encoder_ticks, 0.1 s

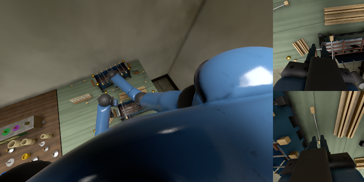R joints -21 25 64 -4 -84 106, 578 -37 76, 12 -2 -99, -99 -9 -12, 16. L joints -32 -8 124 -2 -106 9, 362 47 172, 16 -7 -98, -38 -92 0, 23. Torso joints 785. Base. Camera 87 -25 890, 39 -18 -90, -42 -91 0
1807,2335,2781,2007,1096,3258,16,1684,1961,3456,2030,839,2150,23,785,0,0,2048

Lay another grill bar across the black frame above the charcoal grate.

1802,2353,2717,2024,1160,3254,16,1777,1987,3422,2065,851,1964,23,785,0,0,2048
